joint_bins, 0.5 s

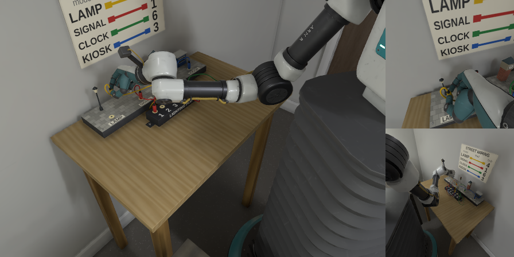R joints 18 13 82 -26 -56 105, 594 -414 117, 71 6 -71, 12 -99 3, 1, tips 17 35 106, 18 58 108, 6 46 62, -10 43 55, -22 42 50. Torso joints 389. Base. Camera 498 332 633, -16 -71 -69, -97 23 -1

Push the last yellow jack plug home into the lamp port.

137 120 76 88 162 186 0 128 128 128 128 128 128 128 128 128 128 128 128 128 128 128 128 128 128 128
